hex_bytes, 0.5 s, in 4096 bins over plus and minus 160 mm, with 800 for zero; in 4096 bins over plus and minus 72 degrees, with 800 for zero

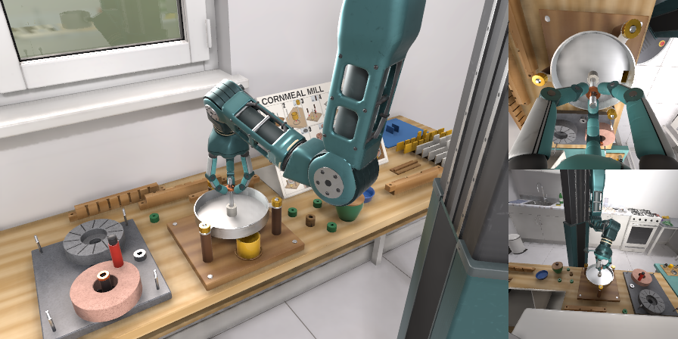R -64 492 788, 0 100 0, 5 0 -100, 18, tips 0 -17 152, 15 9 152, -16 9 152. Base. Camera 633, -1 50 87, 100 2 0

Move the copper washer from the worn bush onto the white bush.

7FF7FAA1D800800800FA28008008007F48017FA800800800800800800
